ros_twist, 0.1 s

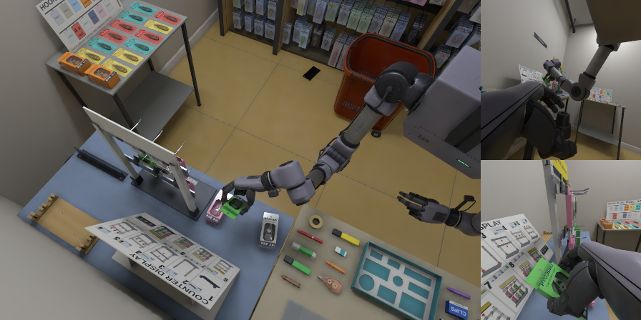R 582 -380 163, 67 6 -74, 18 -98 8, 50, tips 14 14 124, 23 79 125, 5 79 125, -12 43 56, -28 40 51. L 80 38 53, -16 -87 -47, -76 41 -50, 63, tips 15 -8 124, 24 -86 126, 5 -86 125, -11 -40 66, -27 -38 59. Base. Camera 800 -138 1072, -35 -33 -88, -69 73 -1

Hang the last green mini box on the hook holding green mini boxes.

right_twist: {linear: {x: 0.000, y: 0.000, z: 0.000}, angular: {x: 0.00, y: 0.00, z: 0.00}}
right_gripper: {position: 0.036}
right_thumb: {thumb_x: 0.000, thumb_y: 0.000, thumb_z: 0.000}
right_index: {index_x: 0.000, index_y: 0.000, index_z: 0.000}
right_middle: {middle_x: 0.000, middle_y: 0.000, middle_z: 0.000}
right_ring: {ring_x: 0.000, ring_y: 0.000, ring_z: 0.000}
right_little: {little_x: 0.000, little_y: 0.000, little_z: 0.000}
left_twist: {linear: {x: 0.000, y: 0.000, z: 0.000}, angular: {x: 0.00, y: 0.00, z: 0.00}}
left_gripper: {position: 0.063}
left_thumb: {thumb_x: 0.000, thumb_y: 0.000, thumb_z: 0.000}
left_index: {index_x: 0.000, index_y: 0.000, index_z: 0.000}
left_middle: {middle_x: 0.000, middle_y: 0.000, middle_z: 0.000}
left_ring: {ring_x: 0.000, ring_y: 0.000, ring_z: 0.000}
left_little: {little_x: 0.000, little_y: 0.000, little_z: 0.000}
cmd_vel: {linear: {x: -0.032, y: -0.074}, angular: {z: 0.00}}
